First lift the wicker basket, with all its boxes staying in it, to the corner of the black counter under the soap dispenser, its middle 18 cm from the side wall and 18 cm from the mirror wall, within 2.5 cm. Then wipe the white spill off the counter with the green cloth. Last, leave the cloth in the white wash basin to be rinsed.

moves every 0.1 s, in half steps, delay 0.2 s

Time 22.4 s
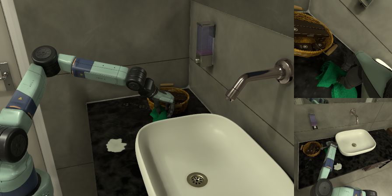C528 R512662522507600502594493533010t515524625i521549625m507550626r487548622l473549609e391597525

hold
hold
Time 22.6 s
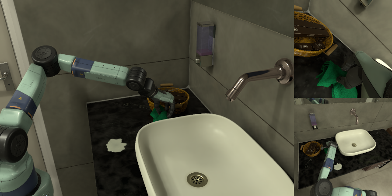C528 R512662522507600502594493533010t515524625i521549625m507550626r487548622l473549609e391597525

hold
hold
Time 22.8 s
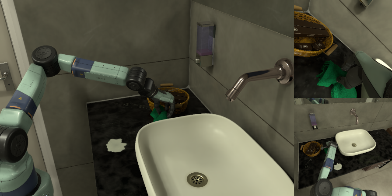C528 R512662522507600502594493533010t515524625i521549625m507550626r487548622l473549609e391597525

hold
hold
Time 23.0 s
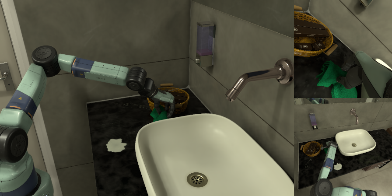C528 R512662522507600502594493533010t515524625i521549625m507550626r487548622l473549609e391597525

hold
hold
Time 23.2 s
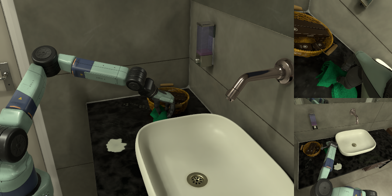C528 R512662522507600502594493533010t515524625i521549625m507550626r487548622l473549609e391597525

hold
hold
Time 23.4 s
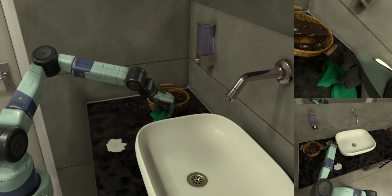C528 R512663522507600502594493533010t515524625i521549625m507550626r487548622l473549609e391597525

hold
hold
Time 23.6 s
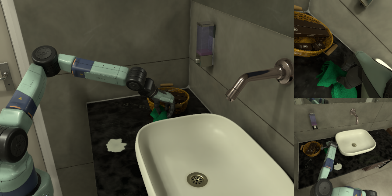C528 R512663522507600502594493533010t515524625i521549625m507550626r487548622l473549609e391597525

R485500498499498502500
R466500498499496502500e473492502
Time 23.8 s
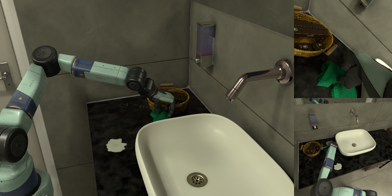C528 R512662522507600502594493533010t515524625i521549625m507550626r487548622l473549609e391597525

R435500495500492500500e446480500
R409502495500488500500e423470495
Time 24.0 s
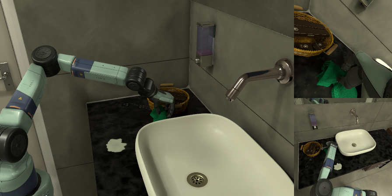C528 R511663522506600502594493534010t515524625i521549625m507550626r487548622l473549609e391597525

R385502492500484500500e406460489
R371504491499484502500e394458481
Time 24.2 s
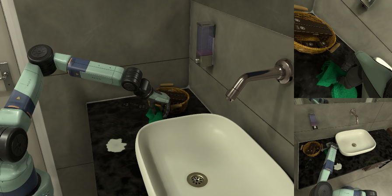C528 R503663521507600503593493537010t515524625i521549625m507550626r487548622l473549609e383594525

R365504490500482500500e388458475
R364504488500484500500e386462467
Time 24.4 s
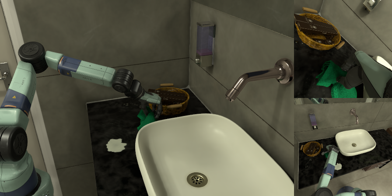C528 R495663521507600503591493540010t516524625i521549625m507550626r487548622l473549609e379592524

R365508490499484502500e388468464
R371516491499484502500e394476462
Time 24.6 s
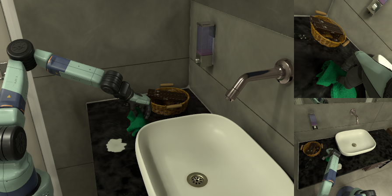C528 R483663520507600503589492545010t516524625i521549625m507550626r487548622l473549609e369588522

R388532492499488502500e410490470
R405548493499492502500e429504482
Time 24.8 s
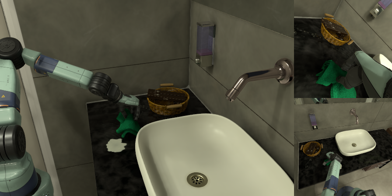C528 R469664519506600503586493550010t517524625i521550625m507550626r487548622l473549609e354584517

R424562493499496502500e448518496
R440566486
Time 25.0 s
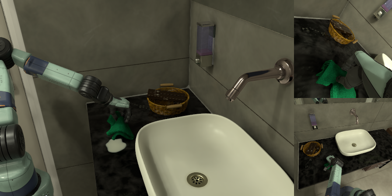C528 R461667518507600504585493552010t517524625i521550625m507550626r487548621l473549609e350584516

R463550465
R481530443
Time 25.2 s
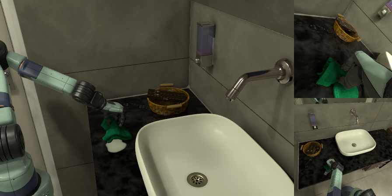C528 R454674517506600503585493553010t517524625i521550625m507550626r487548621l473549609e343586516

R496514427
R502512424
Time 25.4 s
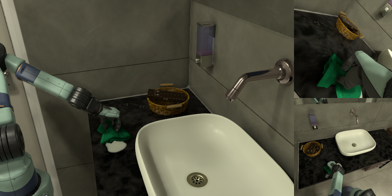C528 R452676515506600504584493553010t517524625i521550625m507550626r487548621l473549609e343587516

R506512429
R508512434
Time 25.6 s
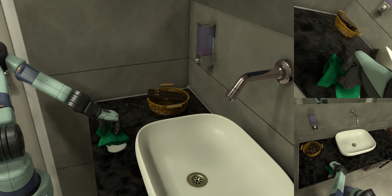C528 R452676509506600504585493553010t517524625i521549625m507550626r487548621l473549609e344587516

R510512438
R510512438
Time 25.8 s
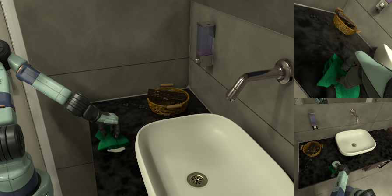C528 R452676503506600504584493553010t517524625i521549625m507550626r487548621l473549609e347586517

R510512438
R510510438
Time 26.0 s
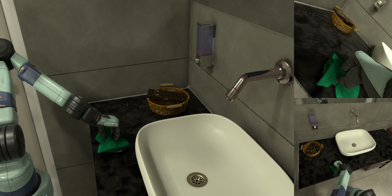C528 R453676497506600504584493553010t517524625i521549625m507550626r487548621l473549609e353585518

R510510438
R510512438
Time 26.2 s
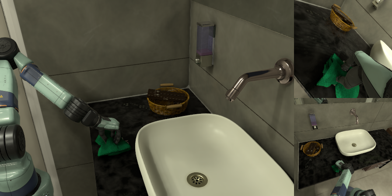C528 R454676492506600504584493553010t517524625i521549625m507550626r487548621l473549609e358585518

R509512440
R509512440
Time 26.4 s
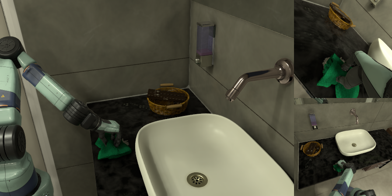C528 R455676487506600504584493553010t517524625i521549625m507550626r487548621l473549609e363584519

R512510442
R518510452e572506505
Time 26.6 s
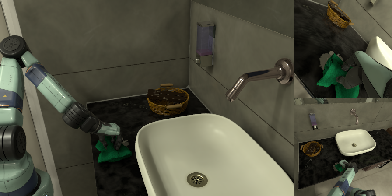C528 R456676484506600504584493553010t517524625i521549625m507550626r487548621l473549609e365584519

R525510490
R531512533
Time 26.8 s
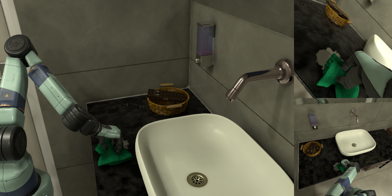C528 R456676479506600504584493553010t517524625i521549625m507549626r487548621l473549609e371583519

R537510565
R539510581
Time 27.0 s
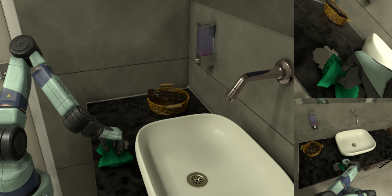C528 R459676478506600504585493553010t517524625i521549625m507549626r487547621l473549609e375583519

R527510585
R511510589
